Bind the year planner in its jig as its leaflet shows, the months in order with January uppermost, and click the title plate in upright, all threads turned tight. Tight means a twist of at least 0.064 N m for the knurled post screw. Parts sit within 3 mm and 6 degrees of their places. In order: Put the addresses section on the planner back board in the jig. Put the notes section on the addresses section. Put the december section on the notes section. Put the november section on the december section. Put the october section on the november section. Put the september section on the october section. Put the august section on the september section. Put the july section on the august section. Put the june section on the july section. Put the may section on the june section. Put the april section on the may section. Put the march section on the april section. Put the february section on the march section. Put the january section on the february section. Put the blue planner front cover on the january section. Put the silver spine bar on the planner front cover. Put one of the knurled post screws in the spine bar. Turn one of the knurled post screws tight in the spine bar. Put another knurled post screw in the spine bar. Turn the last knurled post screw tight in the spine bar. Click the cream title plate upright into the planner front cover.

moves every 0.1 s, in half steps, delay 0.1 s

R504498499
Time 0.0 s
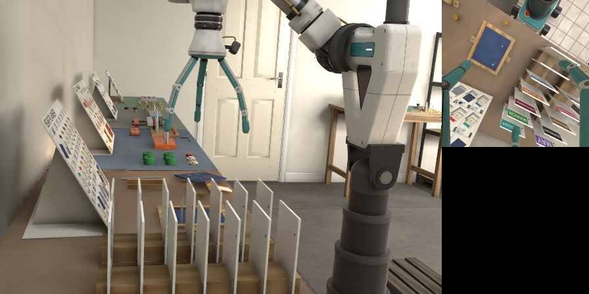C511 R493539507500600500520500402175t500404700i583548700m417548700e507432588

hold
hold
hold
R501498498
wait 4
Rt500502500i498499500m502499500
Rt500505500i497498499m503498499
Rt500523505i497498499m503498499
Rt500525506i495497500m505497500
Rt500525504i493496500m507496500
Rt500525503i492496501m508496501
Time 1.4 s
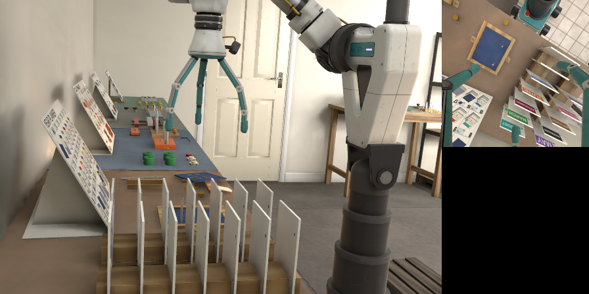C511 R493539507500600500520500402159t500425704i579545699m421545699e507432588

Rt500525501i493496500m507496500
Rt500525500i495497500m505497500
Rt500525498
Rt500524497
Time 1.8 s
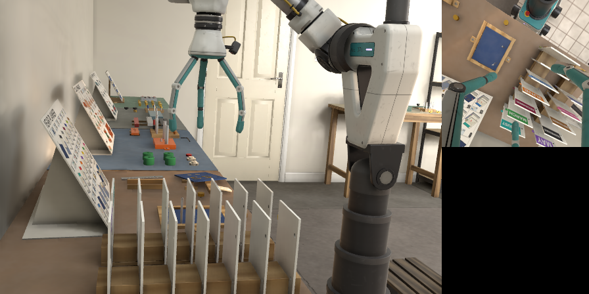C511 R493539507500600500520500402123t500457706i569540700m431540700e508432588

Rt500524495
Rt500524494
Rt500523492
Rt500522491
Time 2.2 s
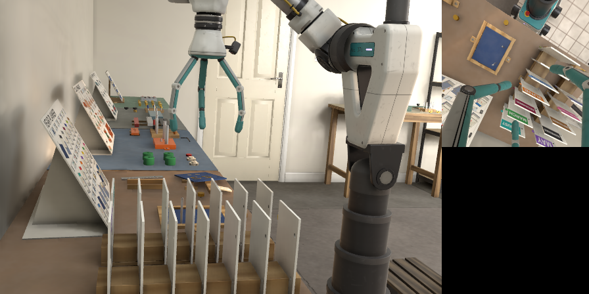C511 R493539507500600500520500402099t500489701i568539699m432539699e508432588

Rt500522490
Rt500519489
Rt500512492
R505496496
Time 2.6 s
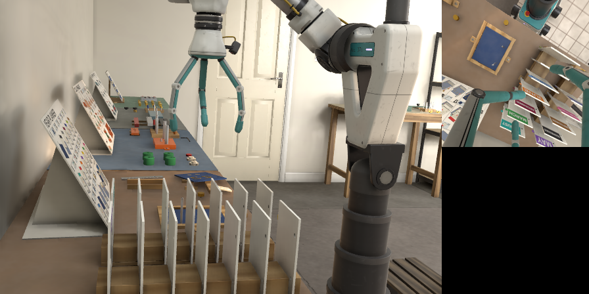C511 R493539507500600500520500402104t500518688i568539699m432539699e508432588

hold
Rt500501500
R504498499
hold
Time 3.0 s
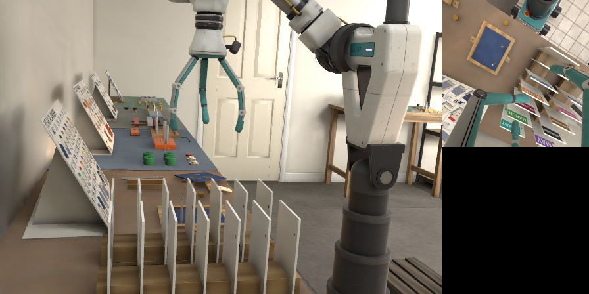C511 R493539507500600500520500402107t500523684i568539699m432539699e508432588

hold
B499499503
B495498510
B490496521
B485493533
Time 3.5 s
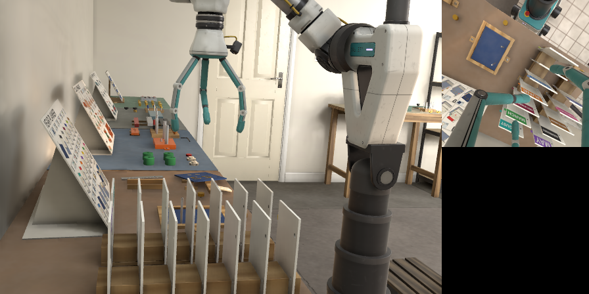C511 R494539506500600500522500402108t500524684i568539699m432539699e508432588

B481490544
B476488553
B473486561
B470485568
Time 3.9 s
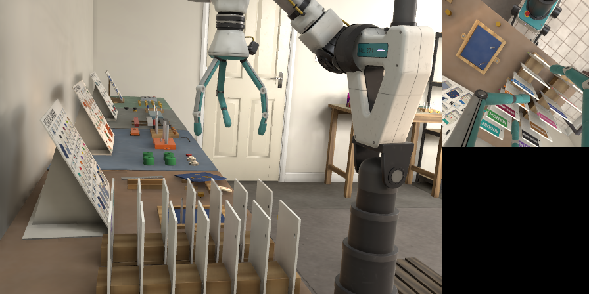C511 R506539498500600500534500406108t500524684i568539699m432539699e510432581

B468484573
B467483576
B466482577
B466482577
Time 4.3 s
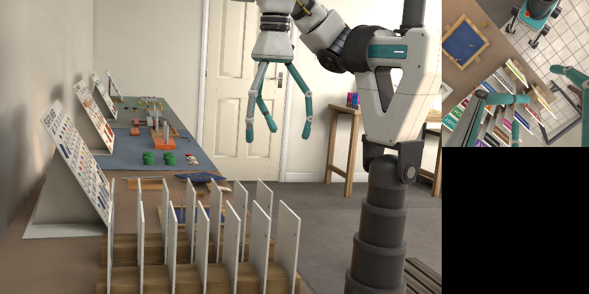C511 R529539489500600500554500416108t500524684i568539699m432539699e514432571

B467483575
B469484571
B472485565
B475487558
